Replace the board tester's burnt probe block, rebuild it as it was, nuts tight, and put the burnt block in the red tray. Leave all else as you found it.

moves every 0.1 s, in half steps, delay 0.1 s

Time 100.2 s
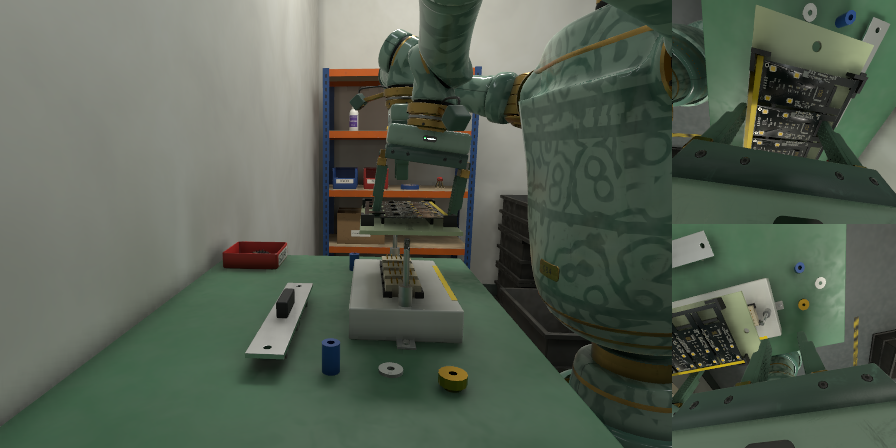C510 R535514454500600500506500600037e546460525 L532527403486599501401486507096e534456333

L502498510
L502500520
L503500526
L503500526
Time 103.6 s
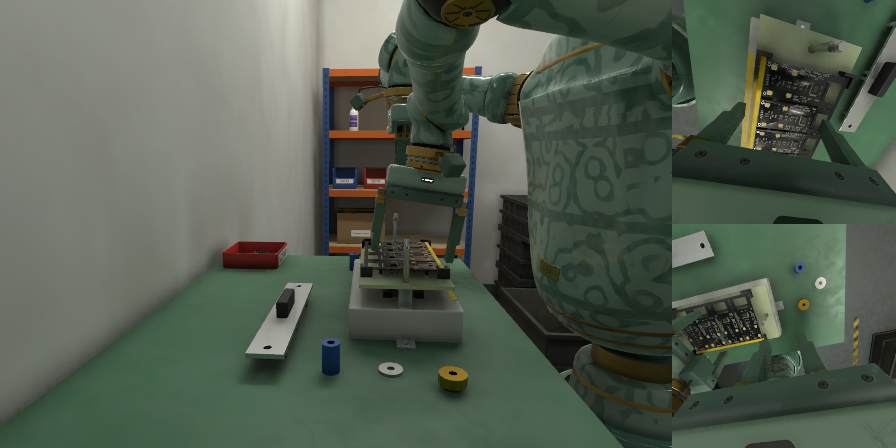C510 R535514454500600500506500600037e546460525 L533539409486599501401486507102e531462341

R481498516500478500500 L499432496
R470498524500468500500 L494432489500500498460
R458498533500454500500 L480452471500500498460
R449500539498444500500 L468478451499500496460
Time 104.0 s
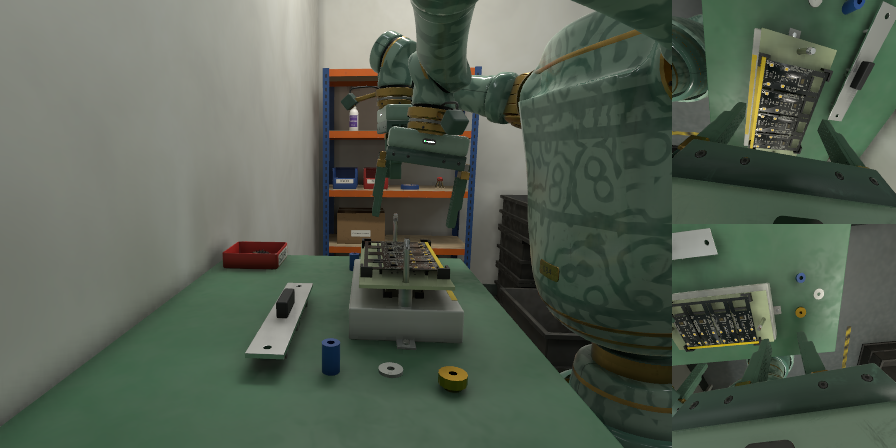C510 R529514458501600500486500599037e549459528 L532525408487599501401486507072e534454336

R447504539498442500500 L450492426499500494473
R451510539500446502500 L441498408498500492500
R459522531500456502500 L435500401498500492500
R468538525500466502500 L435502401498500490500
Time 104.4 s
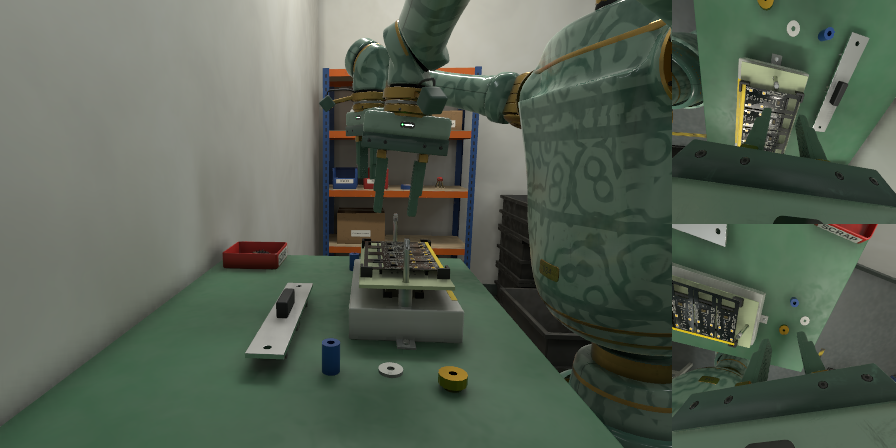C510 R518516466500600500448500585037e551460531 L521523391492600501401492507035e540459318

R479556517500476500500 L435504403498500492500
R488572511500484500500 L441512410498500492500
R497580505 L450532426499498494500
R500582502500498502500 L462556444499498496500
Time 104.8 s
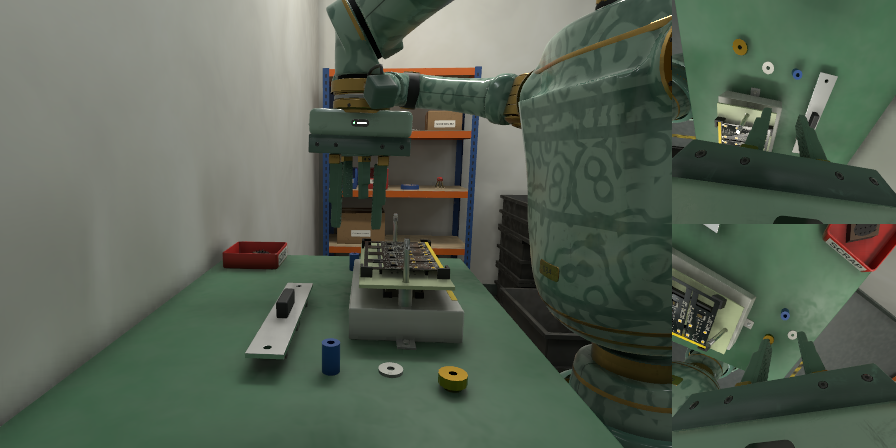C510 R514529470501600500434501575037e550467531 L507525370499600501400499507035e545465308

R502580500 L479584468
R502574500 L491602486
R502560500 L497594496
R502544500 L500574502
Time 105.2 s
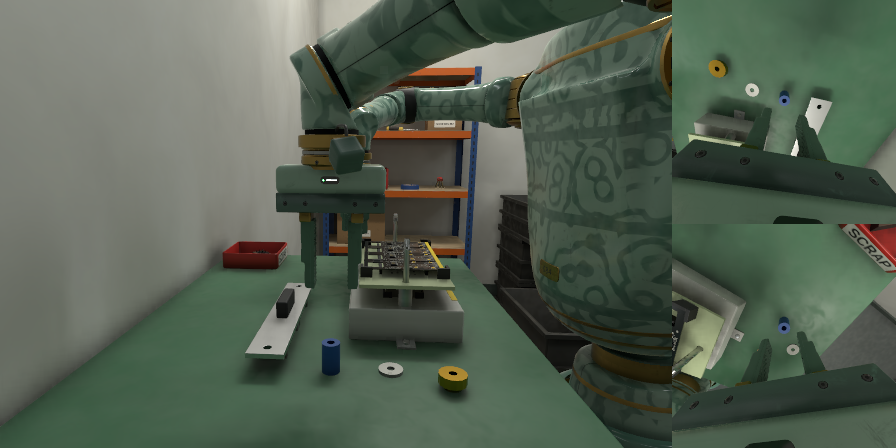C510 R514546470500600500434500575037e549475530 L503544364500600500400500506035e545477307

R502528500 L503546504
R500516500 L502522502
R500506502 L500506502500500500500
hold
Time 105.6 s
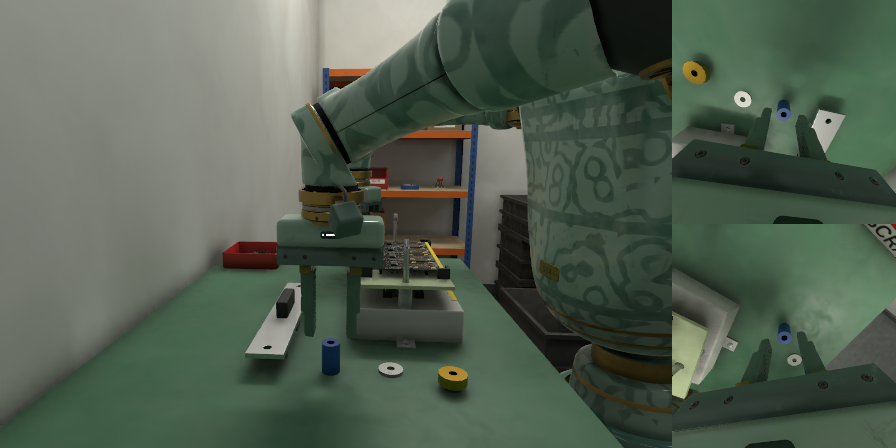C510 R514552470500600500434500575037e548477530 L503553364500600500400500506035e544481308

hold
L502500500
hold
hold
R502512500 L502510500
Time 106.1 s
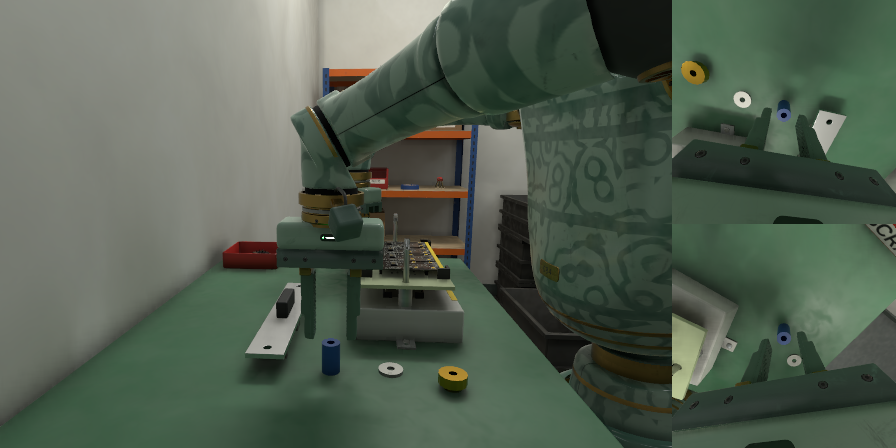C510 R514552470500600500434500575037e548477530 L503553364500600500400500506035e544481308

R502524498 L502522500
R500530498 L500528500
R500526500 L500528500
R502516502 L502516500
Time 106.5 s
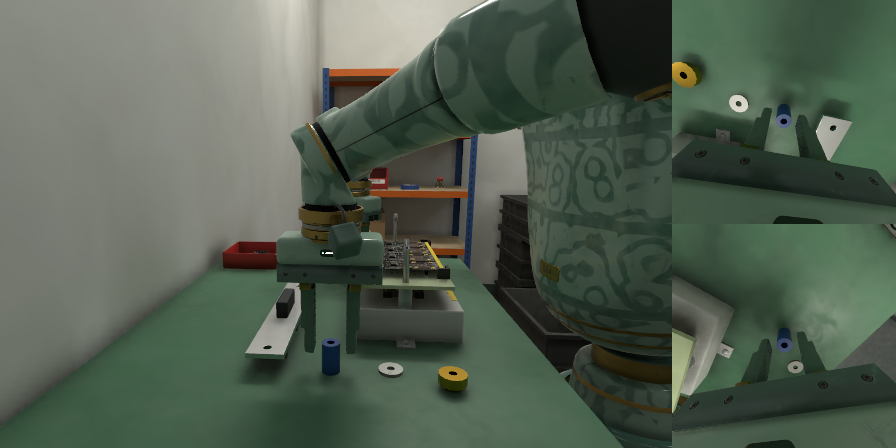C510 R514558470500600500434500575037e548481529 L503559364500600500400500506035e544484308

L502504500
R502500500
R502500500500500500478 L502500500500500500480
hold
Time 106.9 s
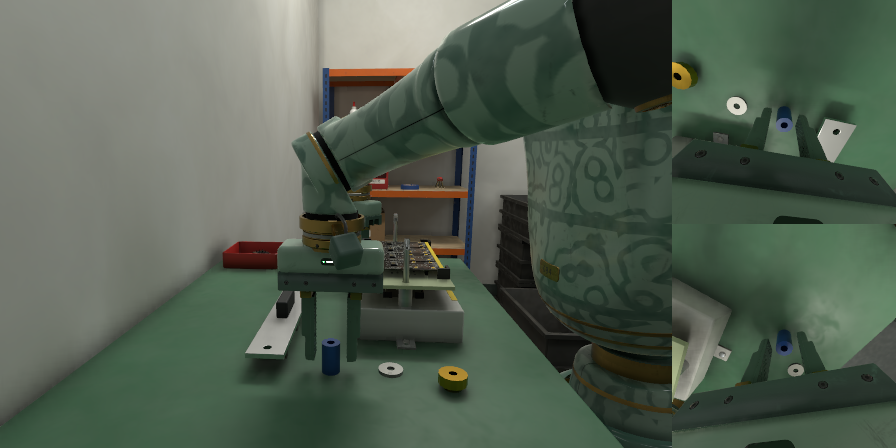C510 R514559470500600500434500575020e548481529 L503560364500600500400500506020e544484308

L500498500
hold
R500498500500500500494 L500498500500500500494
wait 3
R502494500 L502494500
R502484500 L502484500
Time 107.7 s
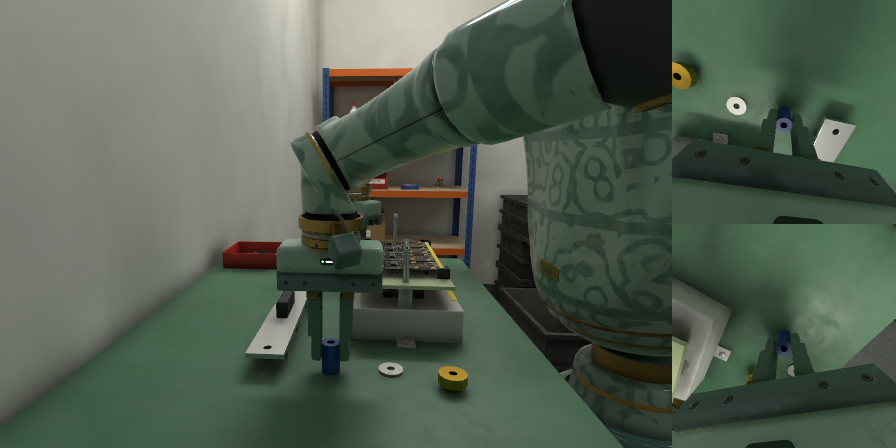C510 R514558470500600500434500575020e548481529 L503559364500600500400500506020e544484308

R500462500 L502460500
R500438500 L500436500
R500414500 L500410500
R502398500 L502394502
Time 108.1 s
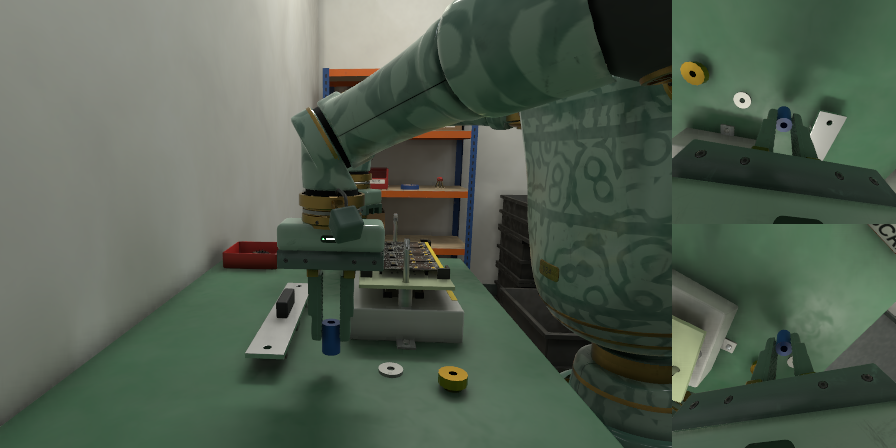C510 R514546470500600500434500575020e549475531 L503546364500600500400500506020e545477307

R505390495 L507386505
R509390486e502438491 L515388511
R521400471 L529398525
R532412455 L545412542
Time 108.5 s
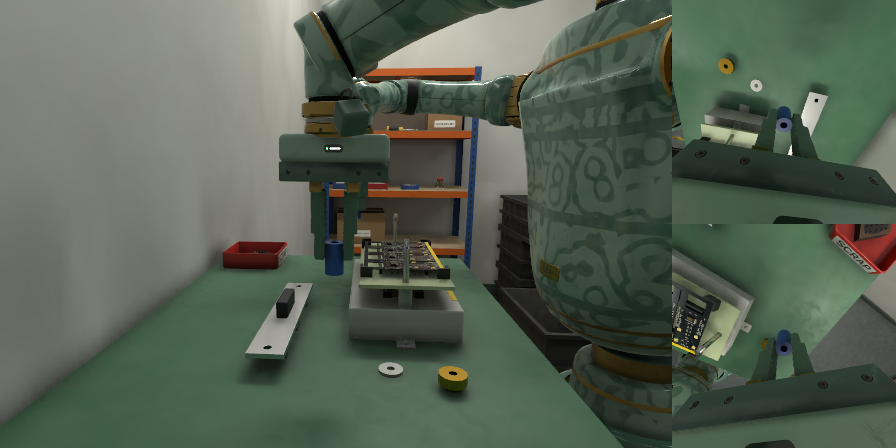C510 R515525467500600500434500575020e550462530 L505525366500600500400500506020e546464307

R544434436 L563434559
R554456424 L573458569
R556476423 L573480569
R549492431 L568494564
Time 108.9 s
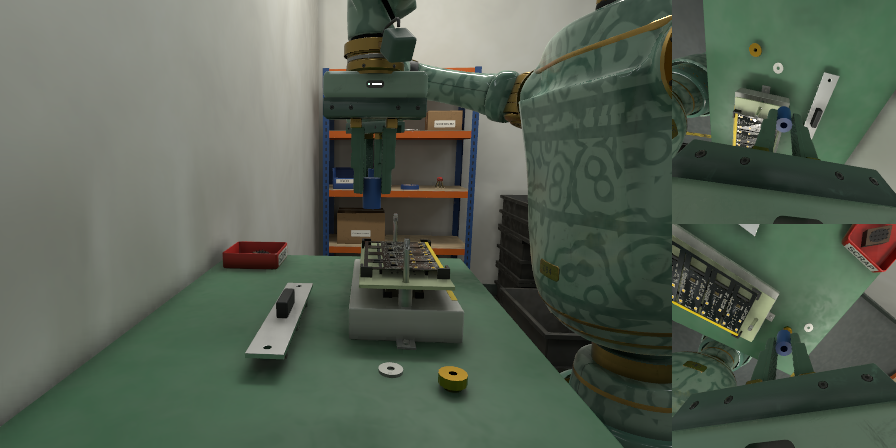C510 R525512453500600501434499575020e545456521 L518513379500600500400500506020e545454313

R535506450 L548506545
R519514472 L528514525
R508514488 L513514512
R504510497 L505510503
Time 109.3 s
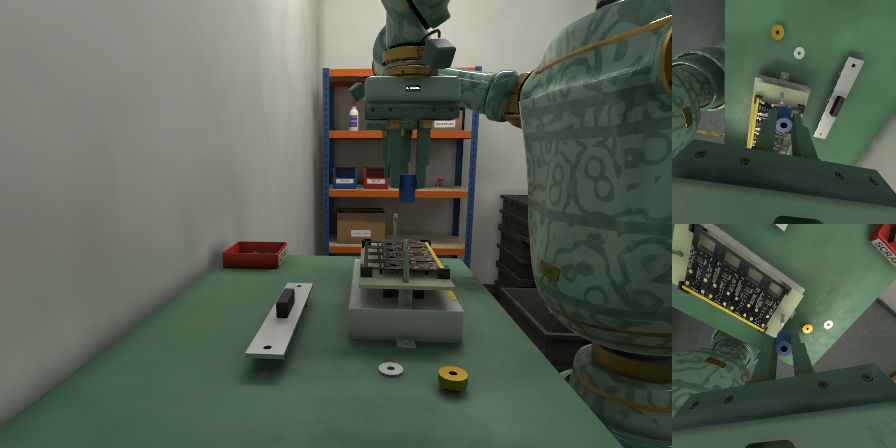C510 R532514444500600500434500575020e541457515 L527514387500600500400500506020e542453317

R502506500
hold
L500500500
R500498500
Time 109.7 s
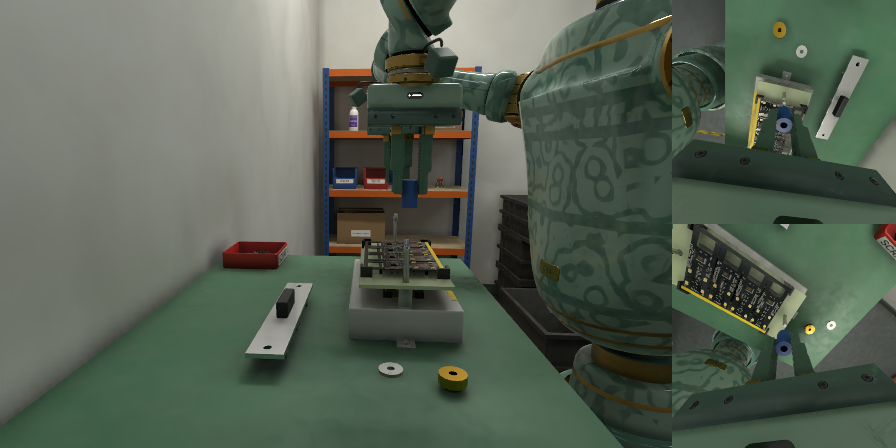C510 R532515444500600500434500575020e540458515 L527515387500600500400500506020e542453317

hold
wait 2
R500514502 L500512502
R500528502 L500528502
R500538502 L500540502
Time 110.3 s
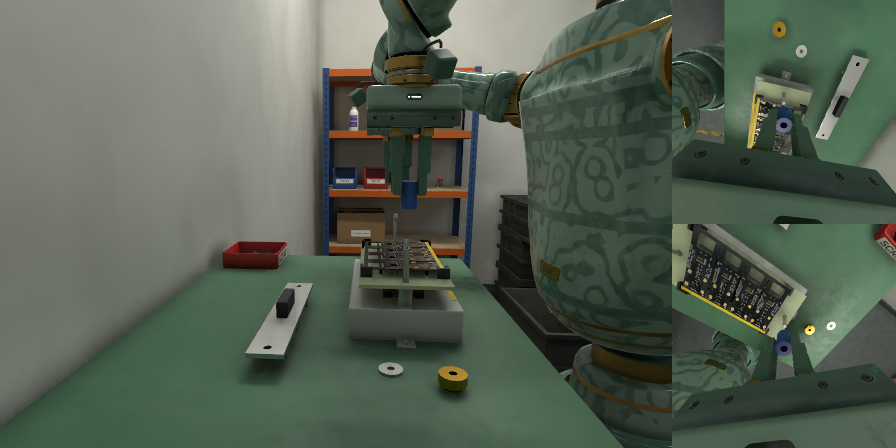C510 R532517444500600500434500575020e540459516 L527517388500600500400500506020e541455317

R500542502 L500542500
R502534500 L502532500
R502524500 L502524500
R502528500 L502528500
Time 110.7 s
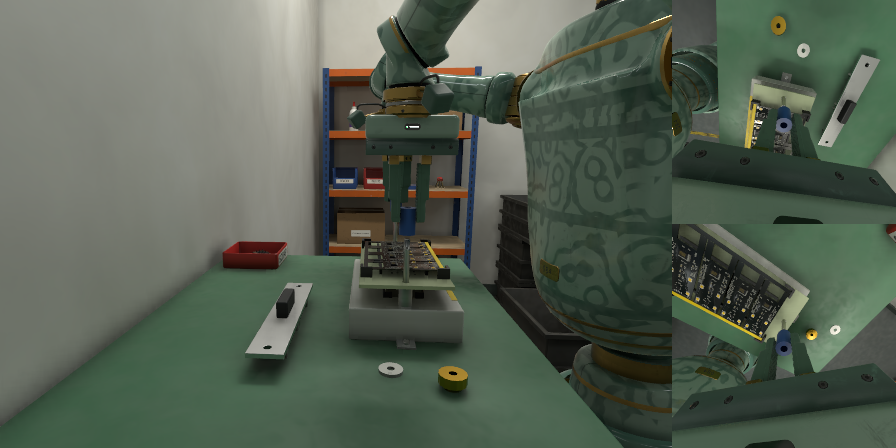C510 R531525444500600500434500575020e539464516 L527525388500600500400500506020e540460317

R500538500 L500538500
R500552500 L500550500
R500558500 L500558502
R502544500 L502546502
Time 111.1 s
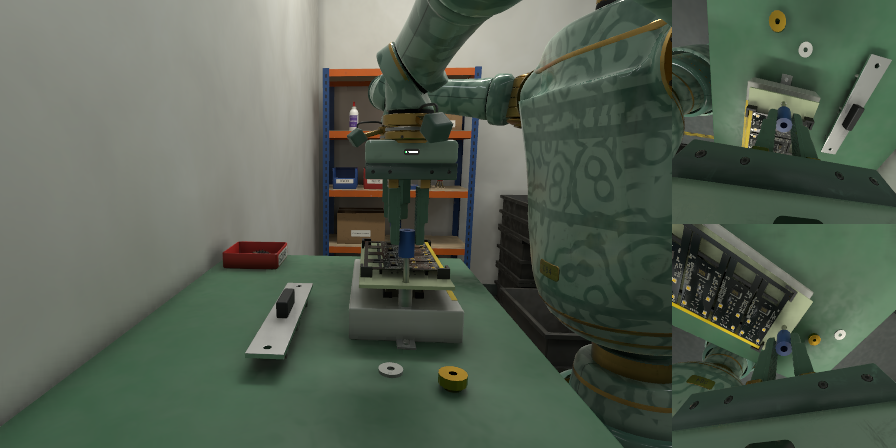C510 R531535444500600500434500575020e538470515 L527535388500600500400500506020e538467318

R502526502 L502526500
R502510500 L502510500
R502502500
hold
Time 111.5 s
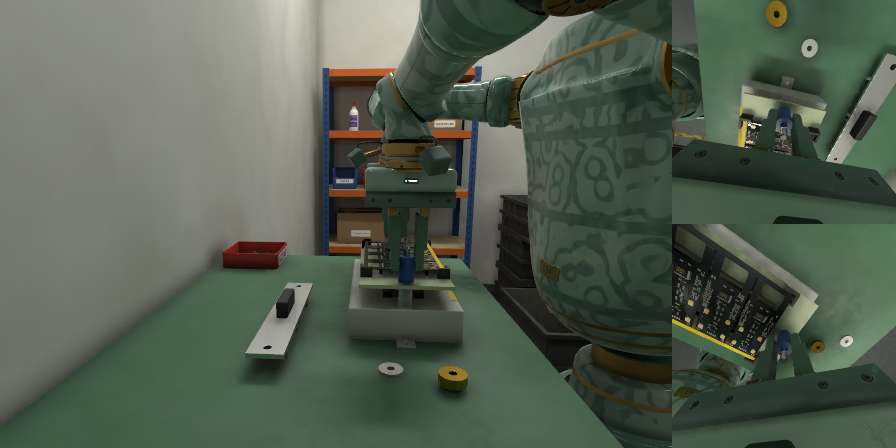C510 R531540444500600500434500575020e538472515 L527540388500600500400500506020e538470318

hold
R502502500500500500513 L500498500500500500513
hold
hold
hold
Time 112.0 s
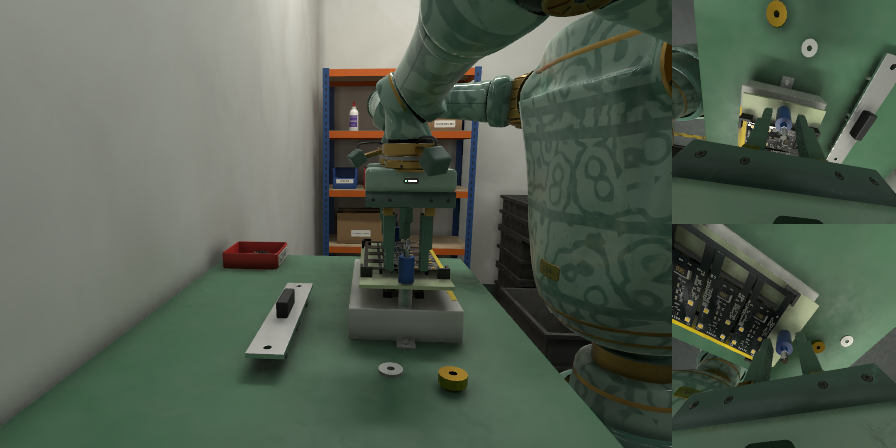C510 R531540444500600500434500575033e538472515 L527540388500600500400500506033e538470318

hold
hold
R500486500 L502488500
R500472500 L502474500
R500452500 L500452500
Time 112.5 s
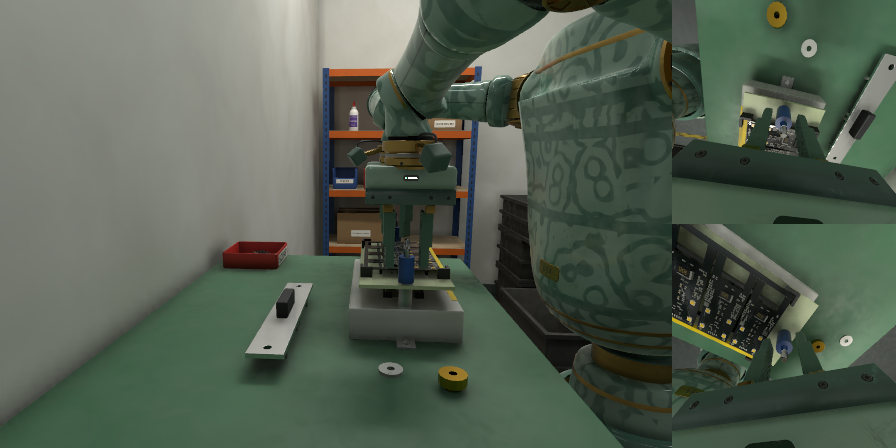C510 R531537444500600500434500575033e538471515 L527538388500600500400500506033e538468318

R500438502 L500436500
R501442506 L492438502500490500500
R498456511 L478452504500474500540
R492474522 L455474507500450500540
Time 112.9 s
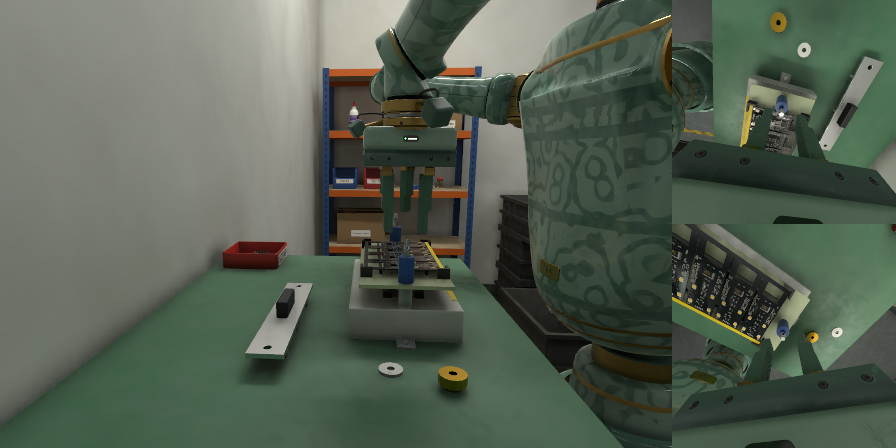C510 R531525445500600500434500575033e540464517 L525525388500600500400500497033e540459318

R489486535 L433490510500426500540
R486494550 L417498513500406500513
R482496563 L407500515500396500500
R479498569 L403500516500392500500
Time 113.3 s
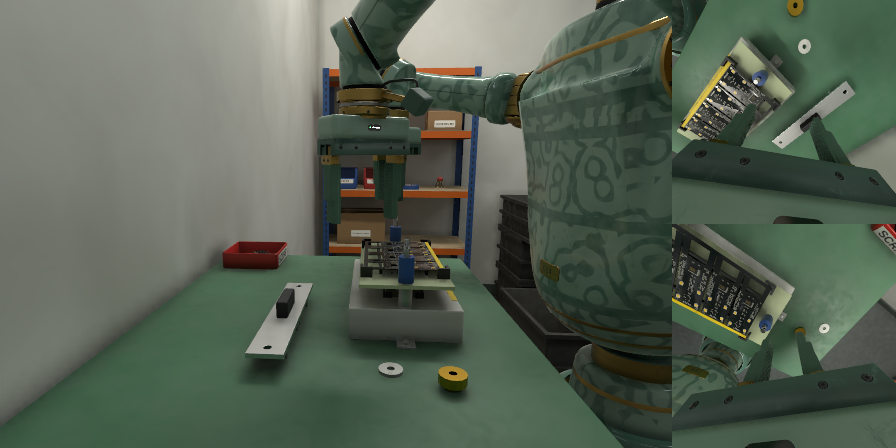C510 R528524456500600500434500575033e546463525 L508524390501600500423501436076e537455326

R478500572 L405502513500394500500
R478504572 L419512512498408502500
R479510568 L436530509498428502500
R484518554 L458566506500452502500
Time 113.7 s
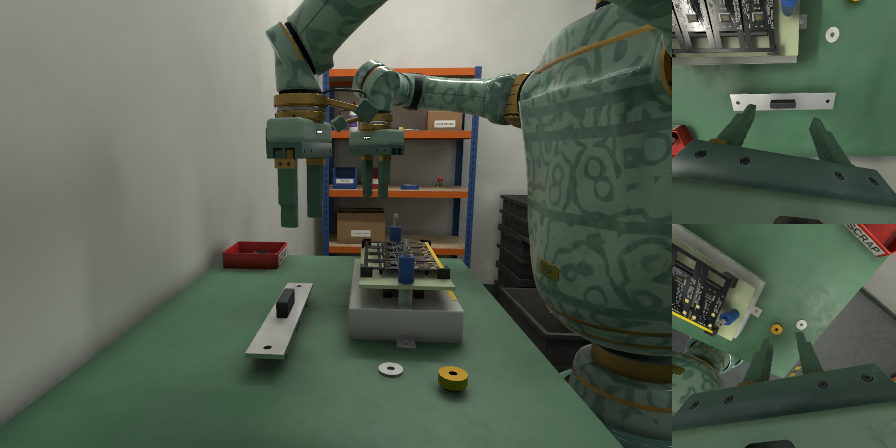C510 R523525471500600500434500575033e555464535 L490527393501600499481500402076e533455338

R490526539 L476594503500474502500e482548524
R494530522 L490596500500490502500
R498530511 L500578500
R501524504 L504550499
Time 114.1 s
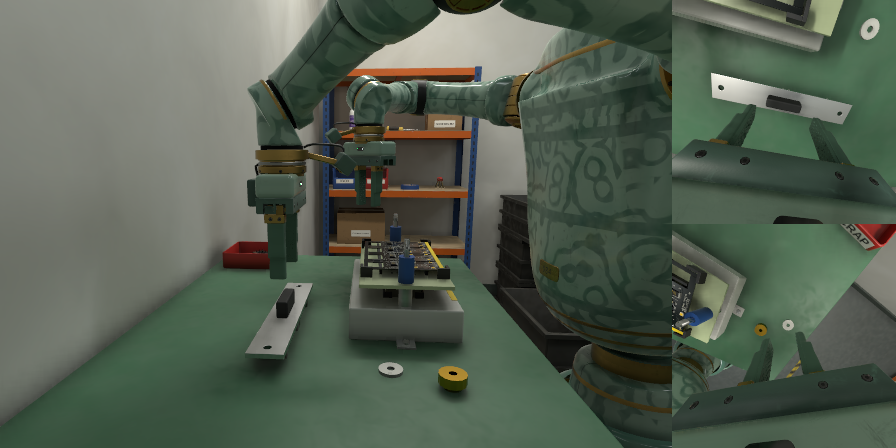C510 R521532477500600500434500575033e558468538 L486547393500600500493500400076e530465342

R500514500 L502524500
hold
hold
hold
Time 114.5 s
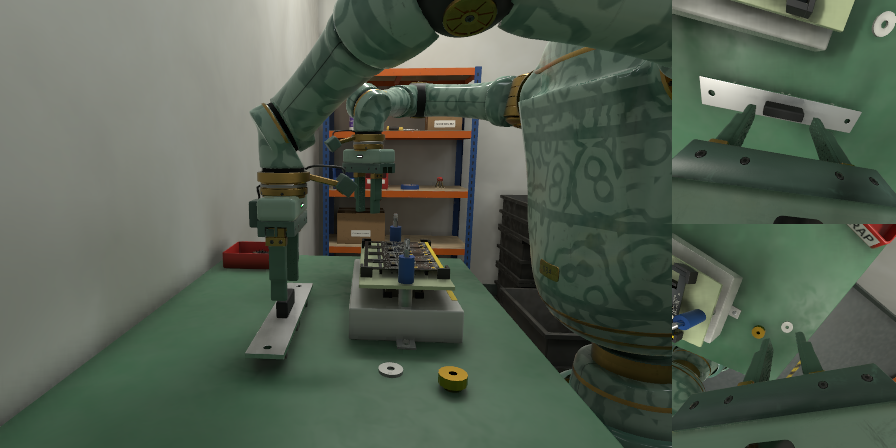C510 R521533477500600500434500575033e558468538 L486549393500600500493500400076e529467342

L502502500
L502506500
L502516500
L500526502
L500530502
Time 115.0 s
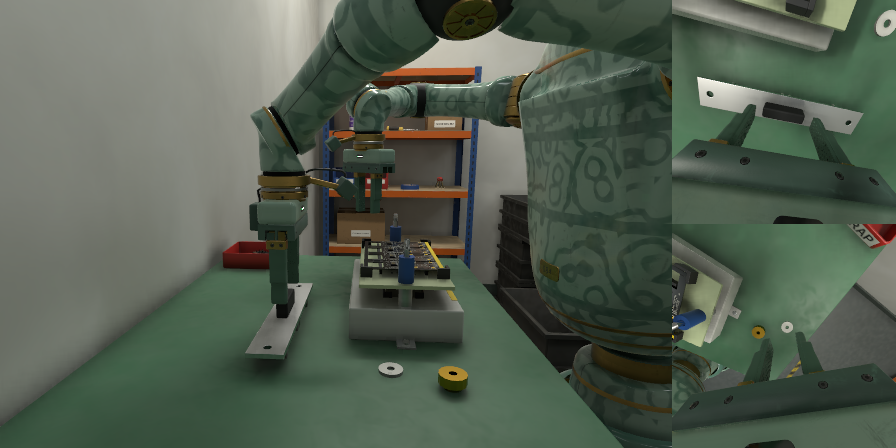C510 R521533477500600500434500575033e558468538 L487552393500600500493500400076e529469343

L500524500
L502512500
R502500500
hold
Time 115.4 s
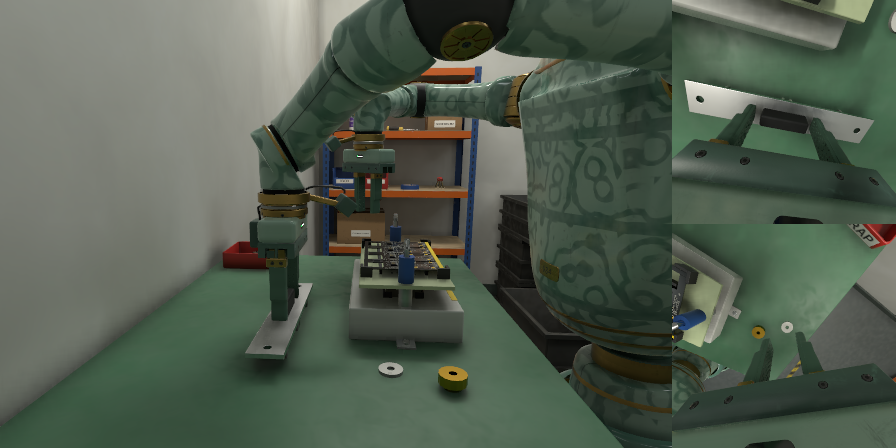C510 R521533477500600500434500575033e558468538 L487556393500600500493500400076e529471343

L500498500500500500460
L500500500500500500460
L502500500500500500460
L502500500500500500490
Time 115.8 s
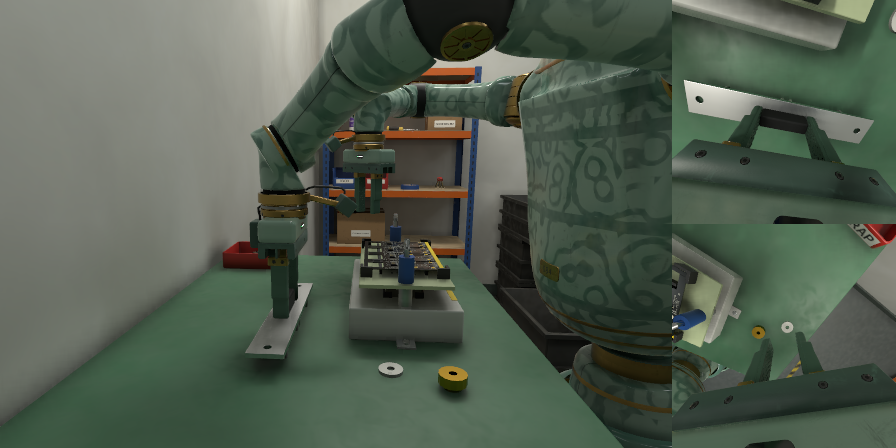C510 R521533477500600500434500575033e558468538 L487556393500600500493500400059e529471343

L502500500500500500490
L502500500500500500490
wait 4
L500494500
L500484500
L500458500
L502434500
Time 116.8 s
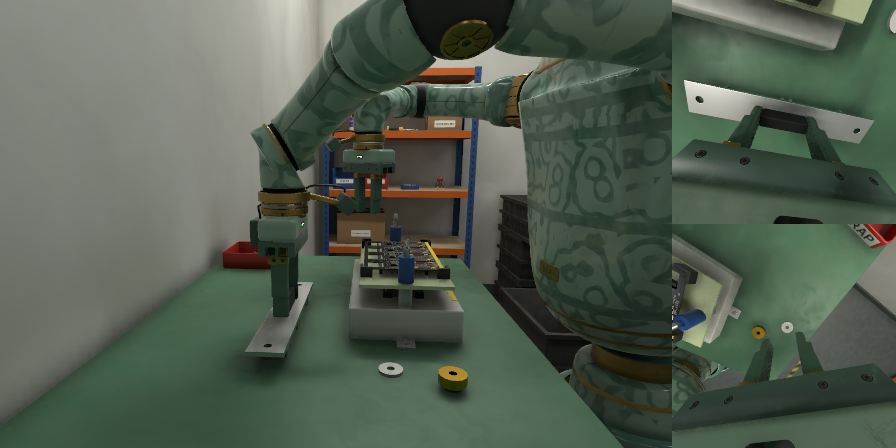C510 R521533477500600500434500575033e558469538 L486554393500600499493499400059e529469343

L502406500
L502390500e515430493
L502384502
L509388506
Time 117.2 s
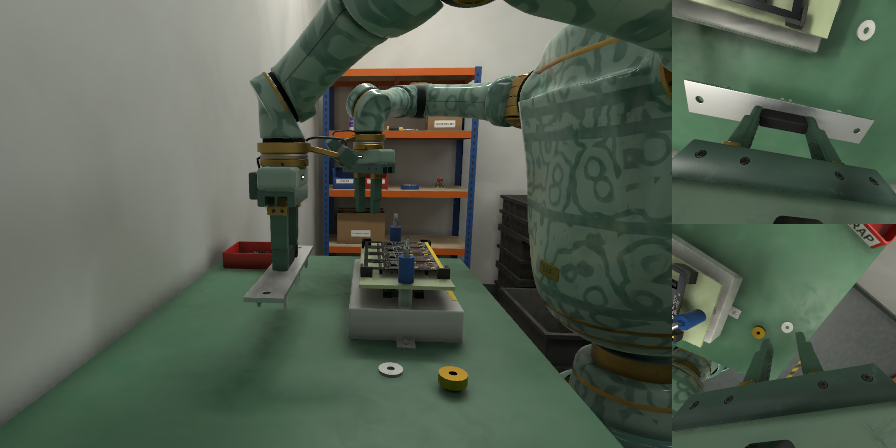C510 R521533477500600500434500575033e558469538 L487534393500600500493500400059e532456341

L526406515
L544430524
L567456539
L588478552
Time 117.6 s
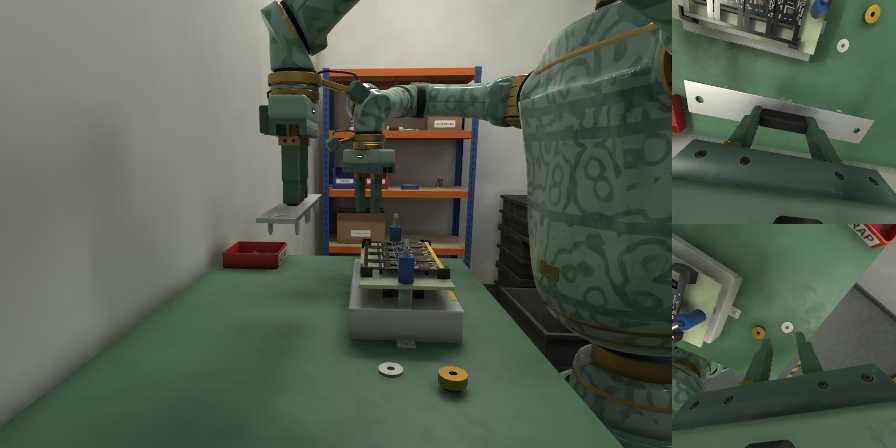C510 R521533477500600500434500575033e558469538 L493516398500600500493500400059e536445341

L597492558
L599496557
L592498553
L583500546
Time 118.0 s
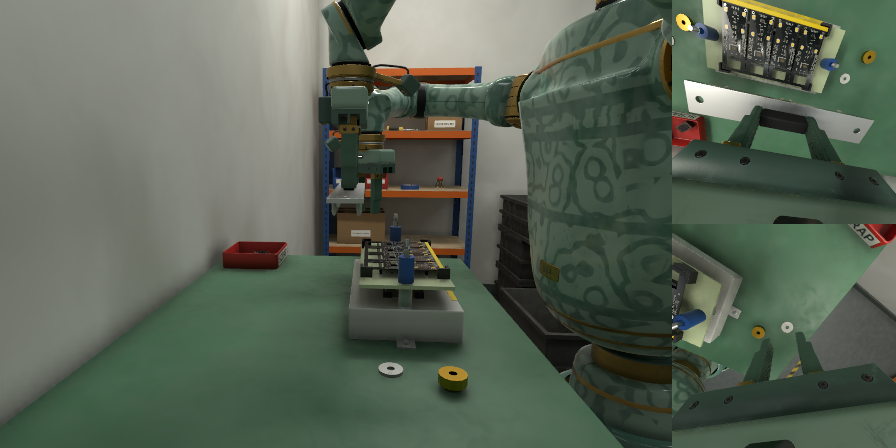C510 R521533477500600500434500575033e558469538 L514514410500600500493500400059e539438346

L558506533
L533512520
L514512507
L504510501
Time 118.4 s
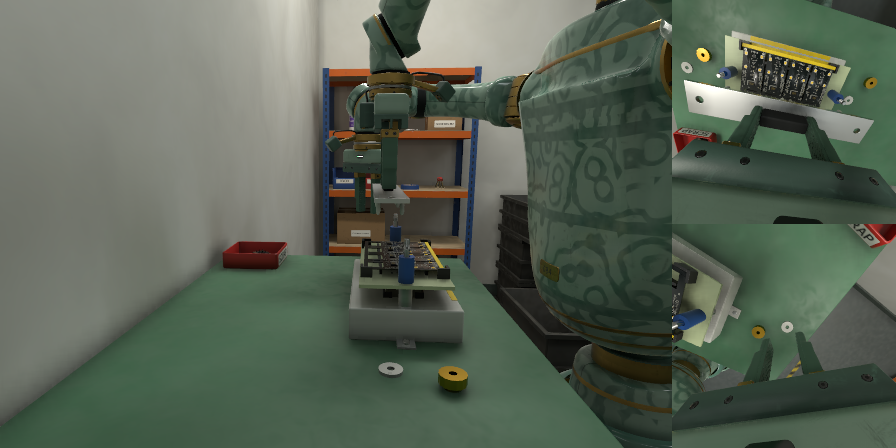C510 R521533477500600500434500575033e558469538 L525516416500600500493500400059e539437350

hold
hold
hold
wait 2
L512508500
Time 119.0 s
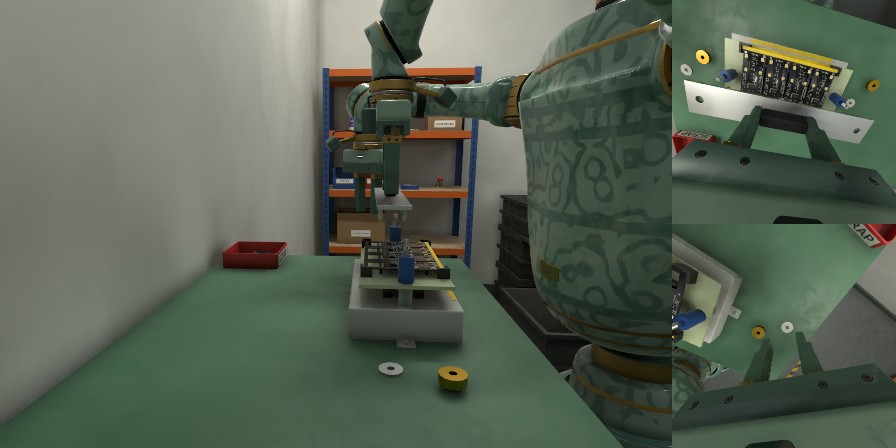C510 R521533477500600500434500575033e558469538 L525517416500600500493500400059e539437350

L524520499
L524530497
L516536499e496506509
L508532498e494510511
